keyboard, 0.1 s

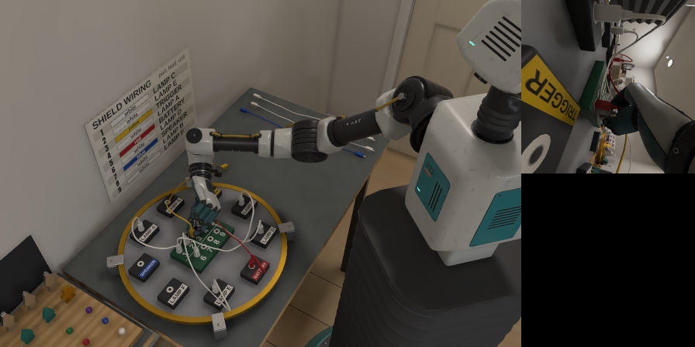R -181 1064 807, -50 56 -66, 75 -11 -65, 0, tips 10 39 124, 16 59 126, 6 45 62, -11 43 56, -22 42 51. Base. Camera 1142, 0 72 69, 100 0 0

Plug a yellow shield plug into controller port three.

> d1 f1 w1
